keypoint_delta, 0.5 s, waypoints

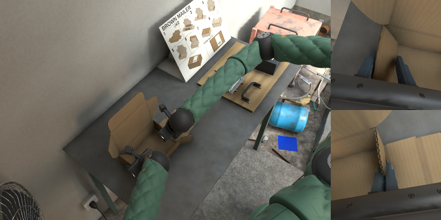R -68 1023 670, -37 87 32, 65 0 76, 4. L -183 997 520, -51 75 41, 64 1 77, 41. Camera 1041, -5 79 61, 100 6 0

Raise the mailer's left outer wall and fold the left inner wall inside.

R499509499499502494505502502 L530527474465450525471450532
